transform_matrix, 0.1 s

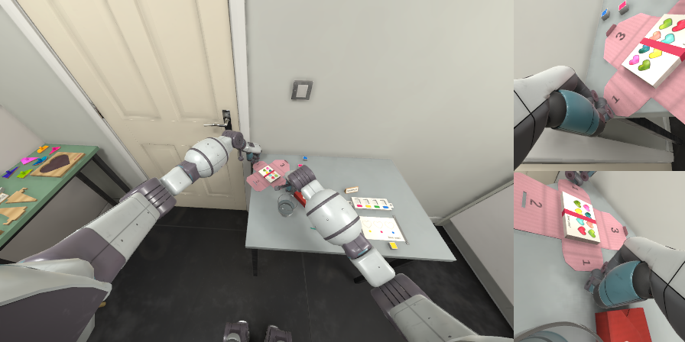R 651 -115 799, -3 -19 -98, 98 16 -6, 0, tips 47 78 128, 30 53 80, 7 50 80. L 850 125 799, 18 13 -98, -57 82 1, 0, tips 45 -79 128, 29 -54 79, 8 -50 80. Base. Camera 115 9 1539, 66 8 -75, 12 -99 0
right matrix: -0.171 0.985 -0.027 0.651 0.969 0.163 -0.185 -0.115 -0.178 -0.058 -0.982 0.799; gripper: 0.000; thumb: 0.047 0.078 0.128; index: 0.030 0.053 0.080; middle: 0.007 0.050 0.080
left matrix: -0.804 -0.569 0.175 0.850 -0.553 0.823 0.132 0.125 -0.219 0.009 -0.976 0.799; gripper: 0.000; thumb: 0.045 -0.079 0.128; index: 0.029 -0.054 0.079; middle: 0.008 -0.050 0.080
base: 0.000 0.000 0.000

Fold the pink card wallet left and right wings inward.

right matrix: -0.167 0.985 -0.034 0.653 0.968 0.158 -0.194 -0.114 -0.185 -0.065 -0.981 0.799; thumb: 0.045 0.084 0.125; index: 0.030 0.052 0.080
left matrix: -0.805 -0.567 0.173 0.849 -0.550 0.824 0.138 0.123 -0.220 0.016 -0.975 0.799; thumb: 0.045 -0.082 0.126; index: 0.029 -0.054 0.080
